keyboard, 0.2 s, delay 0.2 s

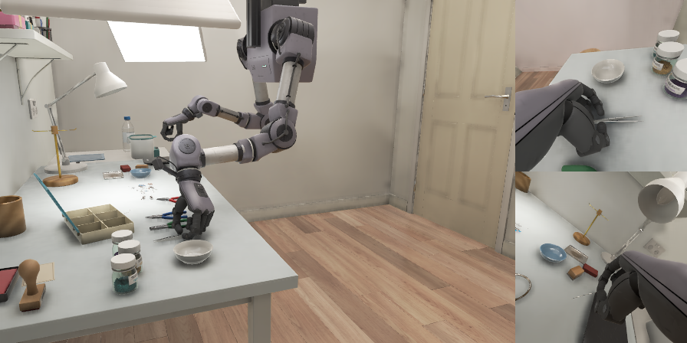R -393 254 1687, -24 97 -9, -91 -26 -33, 0, tips 16 40 108, 21 50 109, 5 45 64, -12 42 57, -28 39 52. L -183 365 874, -33 93 -17, -76 -15 64, 3, tips 16 -33 108, 22 -60 110, 5 -43 74, -11 -40 66, -27 -38 59. Base. Camera 1108, 0 23 97, 100 0 0

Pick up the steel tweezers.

L> x2 thumb 0 -3 0 index 0 2 0
